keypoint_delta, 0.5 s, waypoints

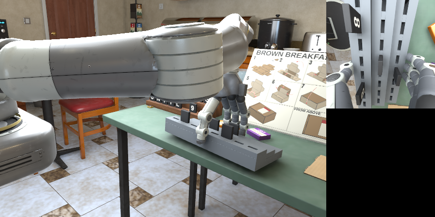R 168 290 720, -7 100 -5, 76 9 65, 130, tips 0 -78 177, 30 75 178, 0 75 179, -30 75 179. Base. Camera 340, 0 29 96, 100 -1 0

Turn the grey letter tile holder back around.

R516511518521501498482498495t500526503i500480503m500485502r500485502
